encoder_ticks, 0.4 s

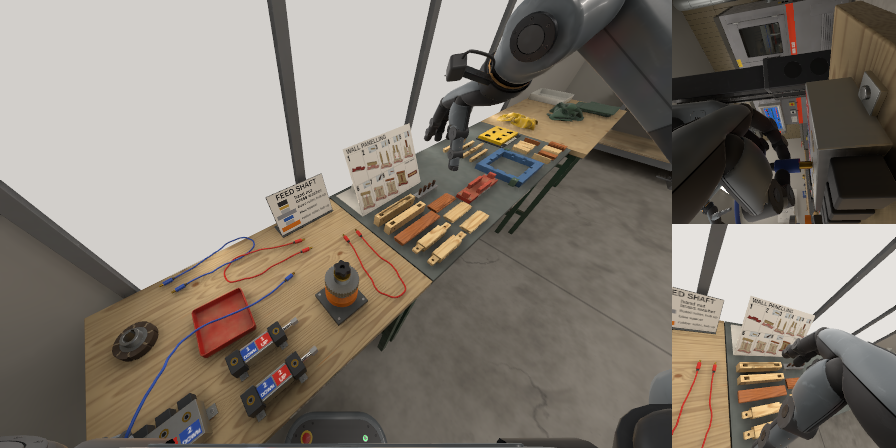R joints 64 74 -26 102 -106 93 -144, 551 -215 486, 0 0 -100, 100 0 0, 96, tips 17 -13 122, 29 106 123, 6 107 125, -18 107 121. L joints 19 94 -118 86 5 91 -68, 121 386 77, 52 -74 -43, 68 66 -32, 2, tips 15 -31 108, 25 -55 110, 6 -45 63, -14 -43 56. Torso joints 742. Base. Camera 131 -1 698, 70 0 -71, 0 -100 0
2771,2892,1757,3213,843,3111,415,96,17,-13,122,29,106,123,6,107,125,-18,107,121,2259,3113,709,3027,2105,3079,1274,2,15,-31,108,25,-55,110,6,-45,63,-14,-43,56,742,0,0,2048

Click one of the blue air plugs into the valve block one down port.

2774,2890,1755,3212,842,3113,415,96,17,-13,122,29,106,124,6,107,125,-18,107,121,2254,3101,709,3004,2110,3089,1271,1,18,-45,101,24,-41,101,6,-45,64,-13,-42,57,741,0,0,2048
